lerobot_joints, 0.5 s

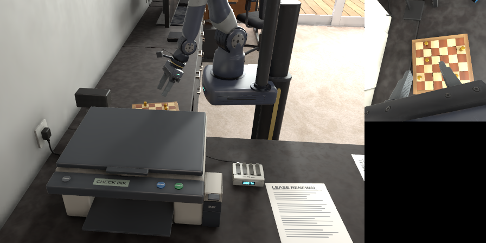R joints -23 30 135 9 -16 -4, 365 117 168, 48 15 -86, 29 -96 -1, 59. Torso joints 584. Base. Camera 333 1432 855, -4 -84 -54, -100 4 0
{"j1.pos": -22.7, "j2.pos": 30.3, "j3.pos": 135.1, "j4.pos": 9.2, "j5.pos": -15.9, "j6.pos": -3.8, "grip.pos": 54, "t1.pos": 583.9, "forward.pos": 0.0, "left.pos": 0.0, "turn_left.pos": 0.0}

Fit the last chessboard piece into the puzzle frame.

{"j1.pos": -23.0, "j2.pos": 27.2, "j3.pos": 136.0, "j4.pos": 11.4, "j5.pos": -13.8, "j6.pos": -5.8, "grip.pos": 100, "t1.pos": 583.9, "forward.pos": -0.1, "left.pos": 0.0, "turn_left.pos": 0.0}
